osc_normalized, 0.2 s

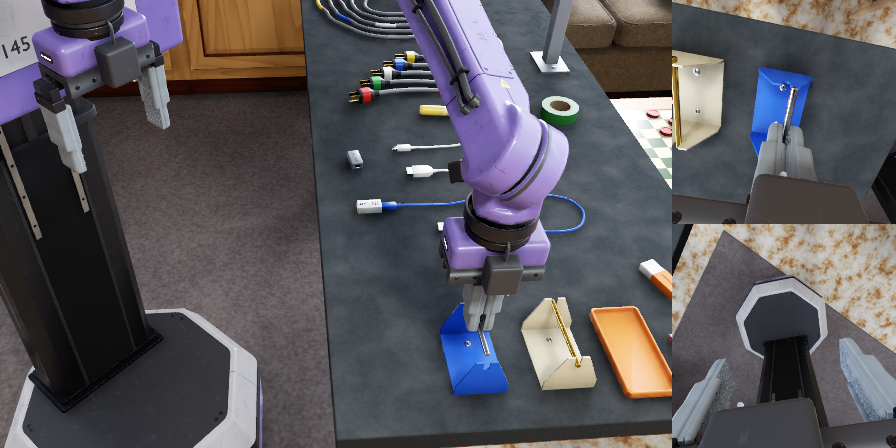R 289 -53 248, 0 0 -100, 0 -100 0, 94. L 644 119 87, 0 -1 -100, -71 -71 1, 5. Camera 847 -355 655, -48 57 -67, 76 65 1

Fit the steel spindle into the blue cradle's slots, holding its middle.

[0.000, 0.000, 0.000, 0.000, 0.000, 0.000, -1.00, 0.004, 0.002, -0.027, -0.002, 0.004, -0.002, 1.00]
